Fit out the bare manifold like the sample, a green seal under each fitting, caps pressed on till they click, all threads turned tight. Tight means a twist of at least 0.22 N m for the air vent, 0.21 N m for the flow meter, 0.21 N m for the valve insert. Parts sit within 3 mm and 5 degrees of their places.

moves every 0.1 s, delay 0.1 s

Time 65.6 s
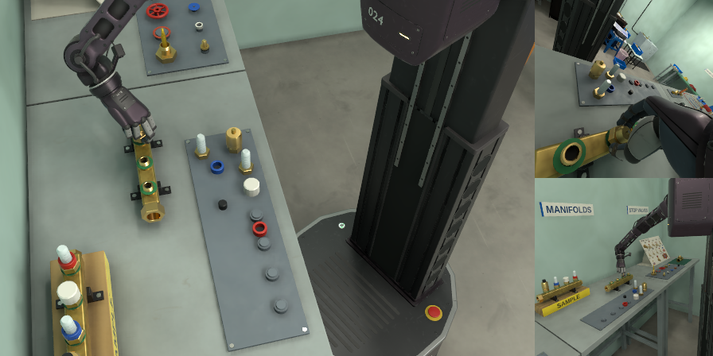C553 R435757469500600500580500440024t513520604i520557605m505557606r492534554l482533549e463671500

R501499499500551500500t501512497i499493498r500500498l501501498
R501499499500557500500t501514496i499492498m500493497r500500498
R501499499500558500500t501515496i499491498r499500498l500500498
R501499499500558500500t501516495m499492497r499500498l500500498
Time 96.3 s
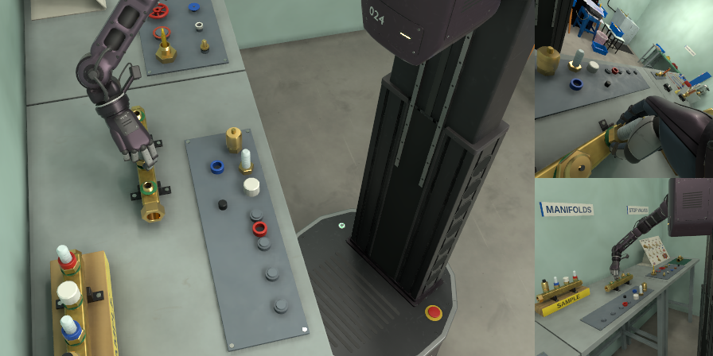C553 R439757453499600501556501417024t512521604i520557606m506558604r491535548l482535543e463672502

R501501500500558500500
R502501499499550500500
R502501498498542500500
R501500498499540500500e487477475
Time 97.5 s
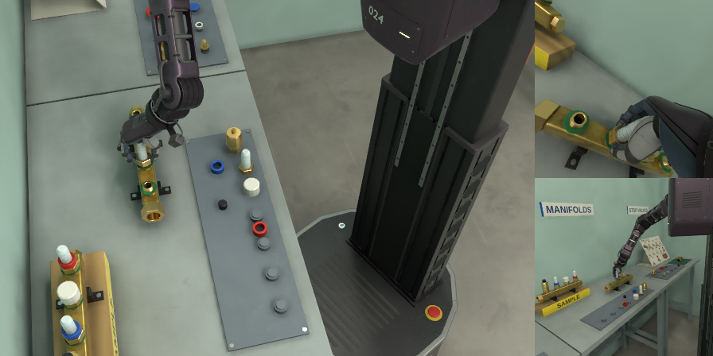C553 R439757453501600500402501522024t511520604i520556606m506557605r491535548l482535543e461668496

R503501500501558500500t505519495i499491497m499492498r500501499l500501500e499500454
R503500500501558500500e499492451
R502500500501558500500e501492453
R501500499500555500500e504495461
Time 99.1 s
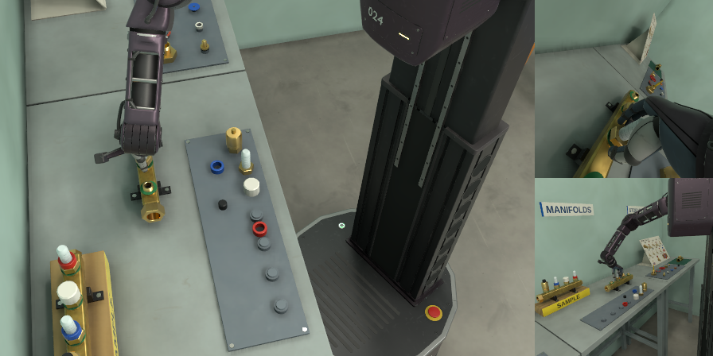C553 R439757452501600500467500594036t512515604i520563605m505564605r491536548l481535544e462665472

R503499500500443500500r500498504l501498504e494496534
R503499499499444500500i500499500r500498503l500500502e497506548
R501499500499444500500i500499500r500499503l500500502e502512558
R501499500499443501500t500501500e506509559
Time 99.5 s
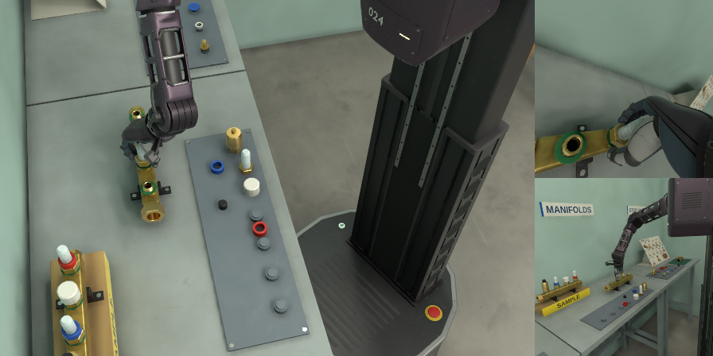C553 R439757452502600501405501531038t512514604i520564605m505565605r492533553l482533548e459664491

R500499500499443501500l500500501e508504554
R500498500499444501500r500501501
R500498500499443501500
R500499500499443500500l501500501e502486520
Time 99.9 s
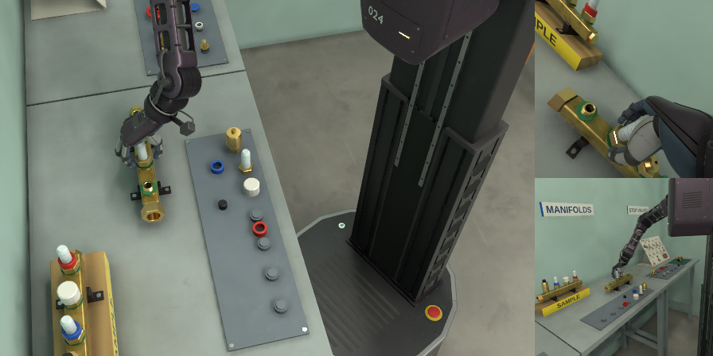C553 R439757452500600500413500451037t512514604i520564605m505565605r492534555l482533550e462662509

R500500501500444500500
R500499501500443500500
R500499501500443500500
R499500502500444500500
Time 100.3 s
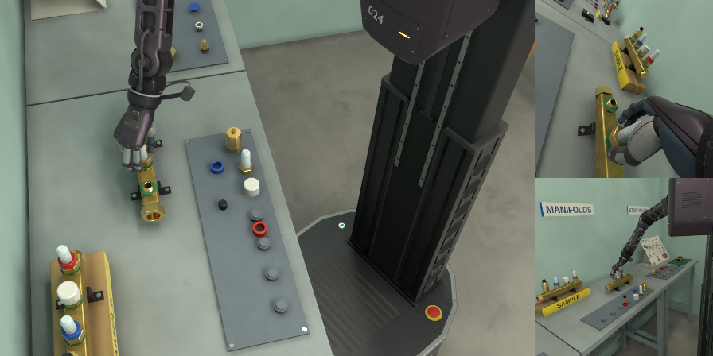C553 R440757452500600500467500406037t512514604i520564605m505565605r492534555l482533550e462659511

R500500501500444500500
R500499500500444500500
R501499500500443499500
R502499500500443499500
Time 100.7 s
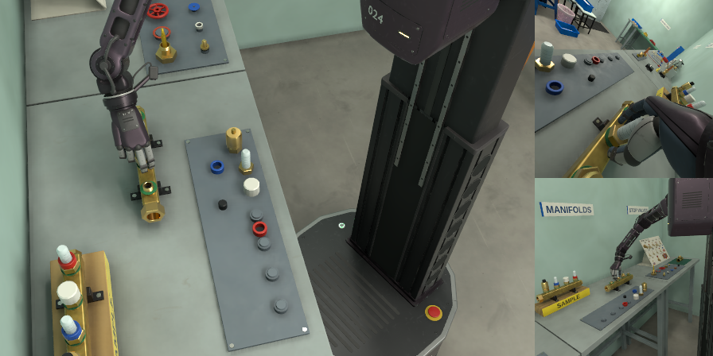C553 R439757453499600500556500417037t512514604i520564605m505565605r492534555l482533550e461666499

R502498499500447499500
R502498498501465500500
R502498498501486500500
R502499500500498500500
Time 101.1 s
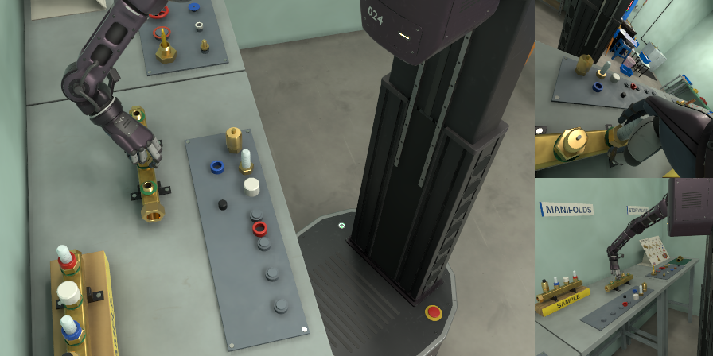C553 R439756453500600500590500456037t512514604i520564605m505565605r492534555l482533550e462672485

hold
hold
Rt500505500i500495500m500495500
R501500499500502500500i500494500
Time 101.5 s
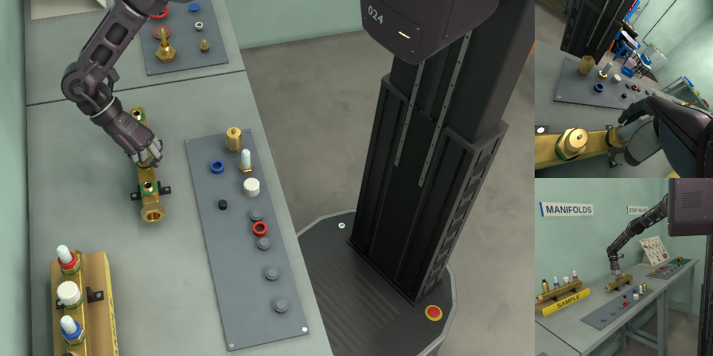C553 R439757453500600499590500456035t512515604i520563605m505564605r492534555l482533550e462672485

R501500499500503500500t500505500i500494500m500495500
Rt500504500i500494500m500495500
R501499500500502500500t500504500i500499500m500495500
R501499500500503500500t500503499i499497499m500498499
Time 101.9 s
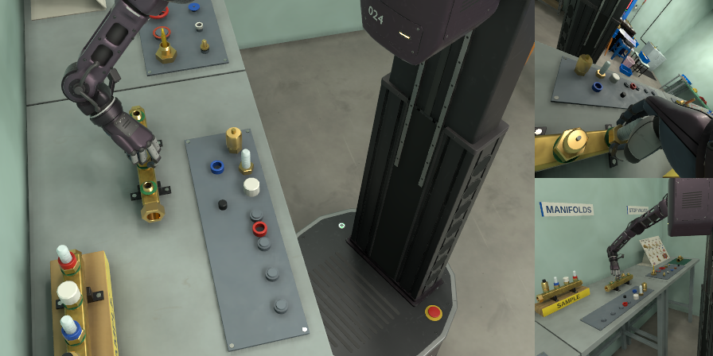C553 R439757453500600499588500453026t512519605i521558606m505559606r492534555l482533550e462672485

R501499500500503501500t501510498i499494498m500496498r500500499l500500498
R501499500500506501500t502516496i499491498m500493497r500500497
R501499500500524500500t502517495i499491498m500492497
R501499500500545500500t503518495i498489498m499490497r500500498l501500498
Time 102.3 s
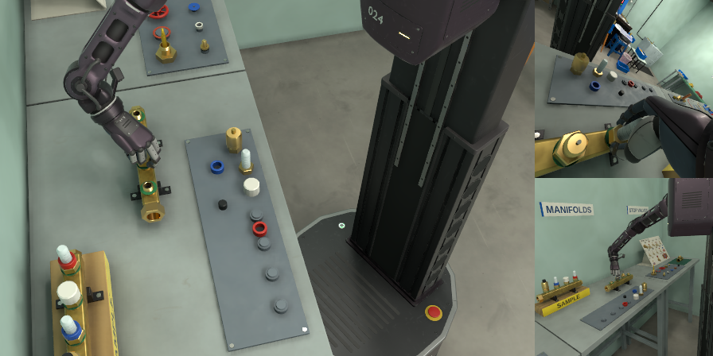C553 R439757453499600500584500446024t512521604i521557605m506559605r492534553l482533549e462671487

R502499500500556500500r500500498
R502499500500558500500i498489497r500500498l501500498
R501499499500558500500r500500498l500500498
R501499499500557500500
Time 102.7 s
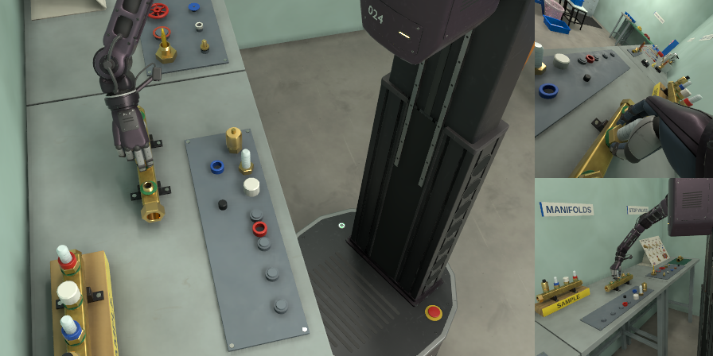C553 R439757453500600501520501402024t512521604i520557606m505558605r492534551l483533546e462664505

R501499498499558500500i499490497r500500498l500500498
R501499498499558501500e499494502
R501499499500559501500e502506502
R501499499501558500500m500492497r500501499l500501499
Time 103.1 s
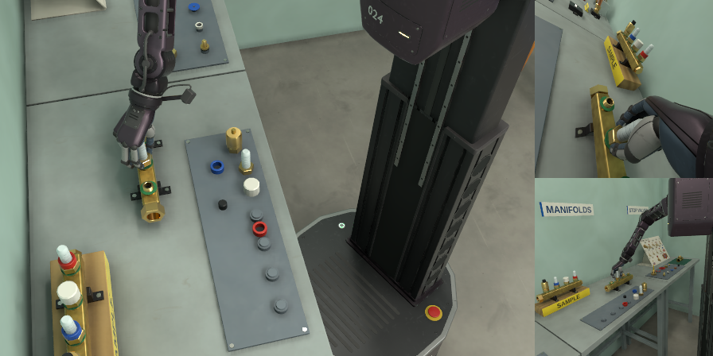C553 R439757452500600499432499427024t512520604i520556605m505557605r492534549l482533544e462660511

R501499500501557499500
R501499499501556500500
R501500499501557500500
R501499499500558500500r500501499l500501499e498515465
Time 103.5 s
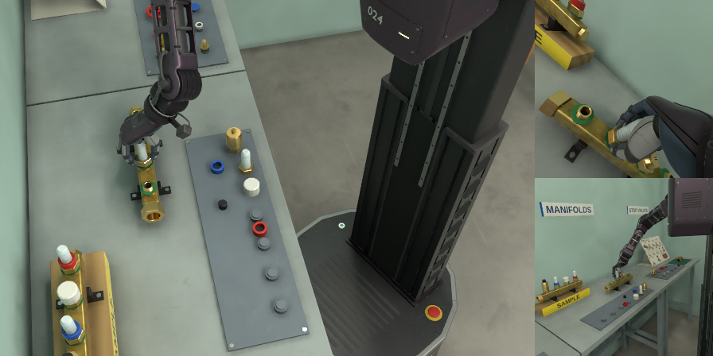C553 R439757453501600500401501490024t512520604i520556605m505558605r492535548l482534544e462666507

R501500499501558500500e496506456
R501500499501557500500e495497451
R501499499501558500500e497494451
R501499499501559500500e500494452
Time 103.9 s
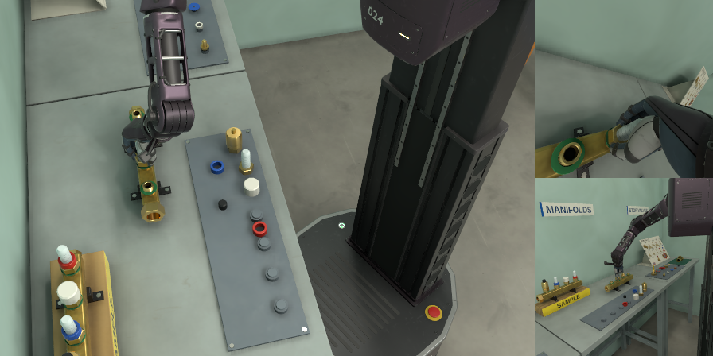C553 R439757453501600500426501567024t512520605i520556605m505558605r492535547l482535543e461669490

R501499499501557500500e504496459
R501499499500554501500e505499465
R501499498500535501500
R500499498500513500500
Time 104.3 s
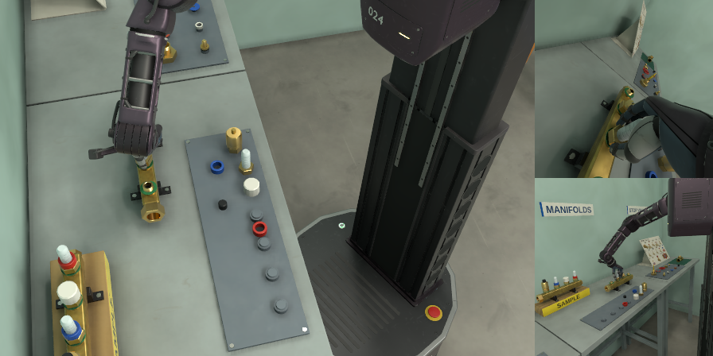C553 R439757453500600500495500600024t512520604i520556605m505558605r492535547l482535543e462667473

R501499499
hold
hold
Rt503514496i499493498m500494498
R501499499500498500500t501505499i500498499m500498499e500495498
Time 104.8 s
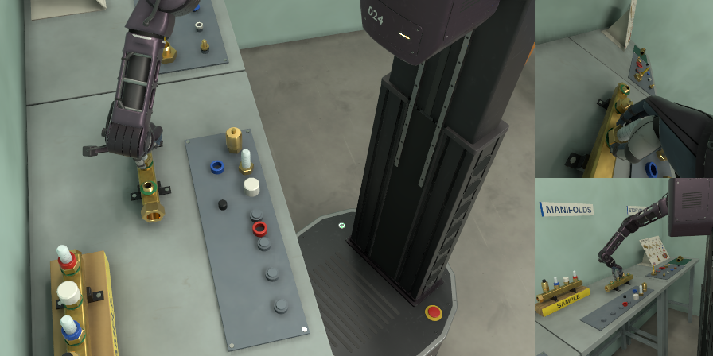C553 R439757453500600500500500600024t512520604i520556605m505558605r492535547l482535543e463668472

R501499499500495500500t500499500i500501500m500501500e499494497
R501499499500490500500t500497500i500503500m500503500
R501499499500473500500t500495500i500504500m500504500
R501499500500454500500t500494500i500507500m500506500r500500503l500499503
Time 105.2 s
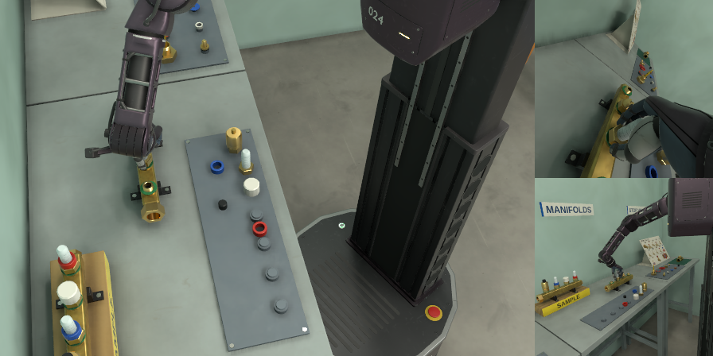C553 R439757453501600500492500600028t512519604i520559606m505560605r492535547l482535543e462666471

R502500500500444500500t501496500i500505500m500503500r500499503e493487521
R503500500500443500500i499502500r500499506l500498505e494496535
R502500500499443500500t501500500l500500503e497506548
R501499500499442500500r500499504l500500502e501510557
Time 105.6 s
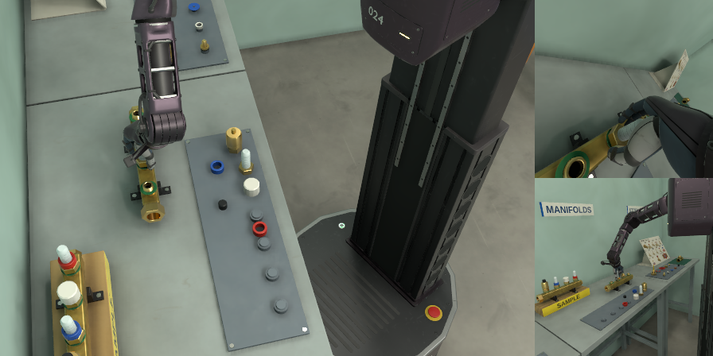C553 R439757453501600501428500569038t512514604i520565606m505565605r492534551l482534546e460662479

R501498500499442501500l501500502e505507557
R501499500499443501500l501499502e507502551
R501499500499443501500e508498546
R500499500500443501500
